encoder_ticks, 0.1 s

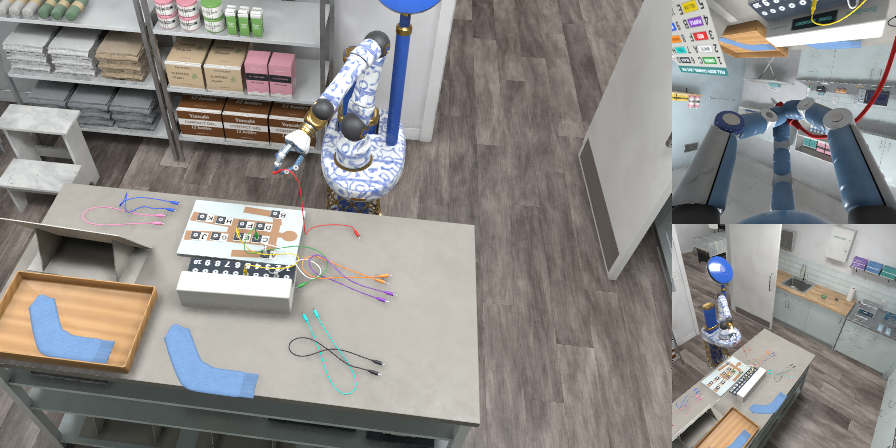R joints 38 -22 8 135 -32 6 -33, 438 -228 352, 72 -51 -48, 68 68 29, 1, tips 0 -5 143, 10 1 144, -9 2 144. Torso joints 530. Base. Camera 1872 105 1796, -64 -6 -76, -11 99 1
2476,1800,2142,3582,1683,2121,1669,1,0,-5,143,10,1,144,-9,2,144,530,0,0,2048

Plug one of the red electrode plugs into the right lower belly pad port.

2696,1848,2309,3588,1721,2081,1809,16,0,11,131,-16,-9,124,16,-9,124,530,0,0,2048
